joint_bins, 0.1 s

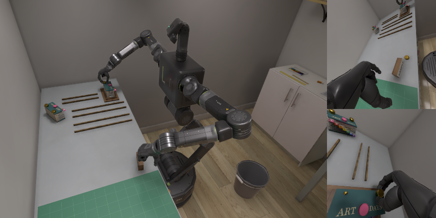R joints 38 97 -61 111 50 -44 65, 378 -526 919, 0 0 -100, 89 -45 0, 18, tips 14 29 124, 24 61 125, 6 63 125, -10 43 56, -22 42 51. L joints 43 100 -59 118 115 -42 -44, 327 377 967, 0 0 -100, -64 77 0, 52, tips 15 -1 124, 15 -93 125, 6 -44 74, -9 -40 66, -21 -39 60. Torso joints 336. Base. Camera 567 1019 1811, -34 -72 -61, -92 39 6

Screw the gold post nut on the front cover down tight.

131 116 133 128 122 88 164 9 128 128 128 128 128 128 128 128 128 128 128 128 128 128 128 128 128 128 128 128 128 128 139 128 128 128 128 128 128 128 128 128 128 128 128 128 128 128 128 128 128 128
